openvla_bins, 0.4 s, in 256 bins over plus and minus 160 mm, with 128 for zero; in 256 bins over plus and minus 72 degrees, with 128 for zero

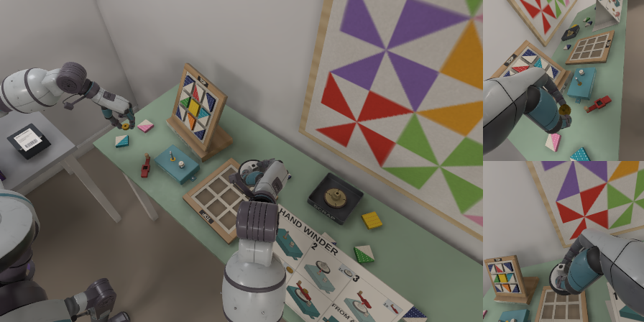R 36 25 890, -40 -14 91, 84 -45 30, 14, tips 22 35 153, 23 83 154, 9 56 79. L -461 -143 1235, 3 57 82, -100 2 2, 12, tips 22 -35 153, 24 -79 154, 9 -56 78. Base. Camera 1099, -2 -58 -81

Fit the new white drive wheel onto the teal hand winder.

63 125 193 128 127 126 0 128 128 128 128 128 128 128 128 128 128 128 128 128 128 128 0 128 128 128 128 128 128 128 128 128 128 128 128
